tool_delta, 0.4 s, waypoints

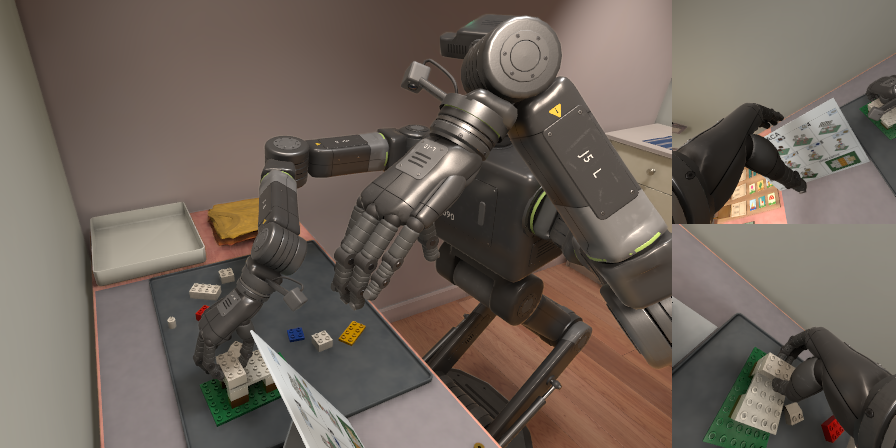R -166 579 542, 0 100 -1, -86 -1 -50, 26, tips 14 25 124, 23 66 125, 6 66 124, -10 43 56, -22 42 51. L 62 259 380, 0 100 0, 84 0 54, 96, tips 15 12 123, 21 -106 124, 4 -106 125, -13 -107 122, -28 -104 102. Base. Camera 656, 1 48 88, 100 -2 0

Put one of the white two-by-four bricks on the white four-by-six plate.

R500499513500500500485t504531489i498486495m500486495r500500500l501500500 L500500500500500500500 B500500500
